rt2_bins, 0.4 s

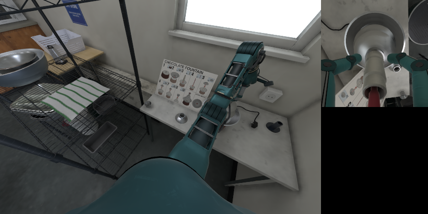R 525 -390 280, 0 0 -100, -28 96 0, 58, tips 0 -37 152, 32 19 152, -32 18 153. Base. Head 0 51. Camera 106 0 688, 63 0 -78, 0 -100 0

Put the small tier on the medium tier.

0 131 131 188 128 128 129 150 128 126 128 129 129 128 126 129 127 128 128 128 128 128
